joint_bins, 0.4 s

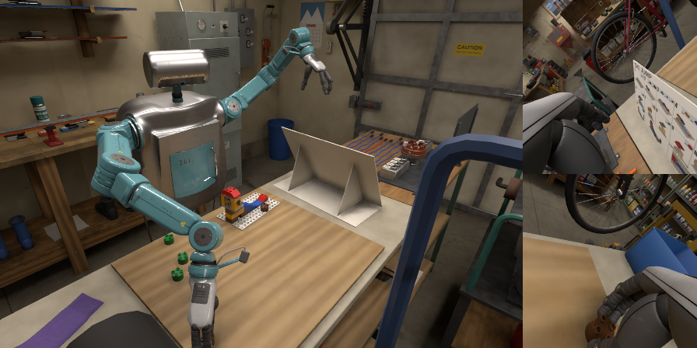R joints 103 28 -122 55 71 -64 91, 676 -366 34, 0 0 -100, 60 -80 0, 27, tips 15 22 125, 24 64 125, 7 66 125. L joints 40 108 12 99 109 -94 12, 347 478 407, 0 0 -100, -100 0 0, 96, tips 15 12 123, 21 -106 124, 4 -106 125. Torso joints 293. Base. Camera 1058 -605 657, -61 65 -45, 73 68 1

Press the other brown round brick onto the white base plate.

137 134 129 144 126 122 128 26 129 140 125 128 122 127 128 122 126 128 128 128 128 128 128 128 255 128 128 128 128 128 128 128 128 128 128 128 128 128
